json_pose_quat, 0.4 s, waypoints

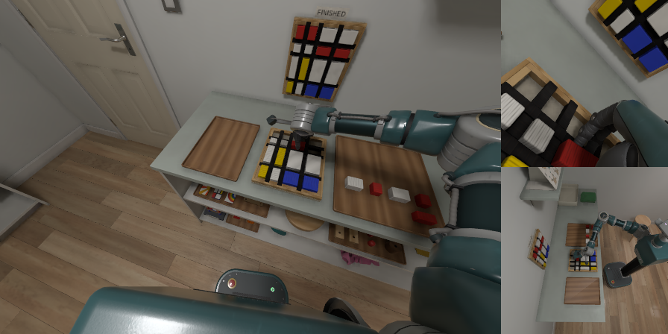R 623 -129 54, -2 -13 -99, 98 -18 0, 24, tips 14 27 124, 24 66 125, 6 66 125, -10 43 56, -22 42 51. Base. Camera 126 6 554, 58 7 -81, 12 -99 0
{"arm": {"position": [0.623, -0.129, 0.054], "rotation": [0.042, 0.767, 0.638, -0.051], "gripper": 0.024, "thumb": [0.014, 0.027, 0.124], "index": [0.024, 0.066, 0.125], "middle": [0.006, 0.066, 0.125], "ring": [-0.010, 0.043, 0.056], "little": [-0.022, 0.042, 0.051]}, "base": [0.000, 0.000, 0.000]}

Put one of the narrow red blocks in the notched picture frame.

{"arm": {"position": [0.622, -0.130, 0.045], "rotation": [0.012, 0.769, 0.639, -0.014], "gripper": 0.009, "thumb": [0.015, 0.043, 0.120], "index": [0.023, 0.057, 0.123], "middle": [0.005, 0.057, 0.122], "ring": [-0.011, 0.043, 0.056]}}
